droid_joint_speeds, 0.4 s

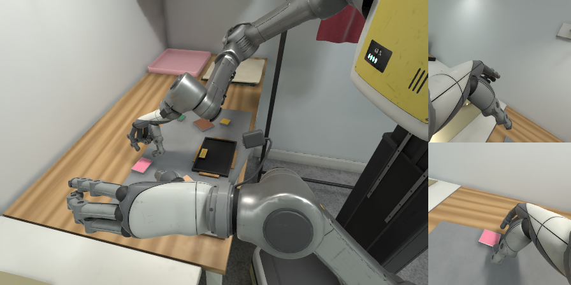R joints 36 46 -65 109 10 -72 115, 640 -177 58, 19 31 -93, 86 -51 0, 27, tips 15 21 122, 17 80 124, 6 47 80, -11 44 71. L joints 7 19 -25 129 -10 -46 88, 603 120 278, 58 -72 -39, -81 -48 -34, 104, tips 9 10 133, 25 -112 135, 7 -113 135, -11 -113 131. Torso joints 789. Base. Camera 495 369 555, -8 -75 -66, -99 12 -1

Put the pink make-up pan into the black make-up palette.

[0.03, -0.13, -0.07, -0.23, -0.06, 0.11, 0.03, 0.74, 0.000, 0.000, 0.000, 0.000, 0.000, 0.000, 0.000, 0.000, 0.000, 0.000, 0.000, 0.000, 0.00, 0.00, 0.00, 0.00, 0.00, 0.00, 0.00, 0.00, 0.000, 0.000, 0.000, 0.000, 0.000, 0.000, 0.000, 0.000, 0.000, 0.000, 0.000, 0.000, 0.000, 0.000, 0.000, 0.000]
